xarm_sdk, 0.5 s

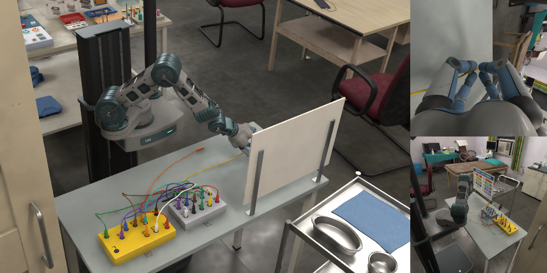R 455 339 59, 21 73 -65, 81 25 54, 12, tips 0 -17 158, 13 0 156, 0 14 156, -18 0 157. Base. Camera 1520 -892 1289, -60 53 -60, 63 77 5
arm.set_servo_cartesian([455.1, 338.8, 59.3, 140.5, -32.5, 130.9])
arm.set_gripper_position(63)
arm.move_thumb(0.0, -17.4, 157.5)
arm.move_index(12.7, 0.0, 155.7)
arm.move_middle(0.0, 13.6, 155.6)
arm.move_ring(-18.4, 0.0, 157.1)
base.move(0.0, 0.0, 0.0)

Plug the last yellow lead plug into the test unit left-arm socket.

arm.set_servo_cartesian([453.2, 264.3, 88.1, 150.2, -30.1, 101.1])
arm.set_gripper_position(0)
arm.move_thumb(0.0, -12.7, 155.3)
arm.move_index(8.2, 0.0, 153.7)
arm.move_middle(0.0, 9.5, 153.5)
arm.move_ring(-10.0, 0.0, 153.7)
base.move(0.1, 0.0, 0.0)
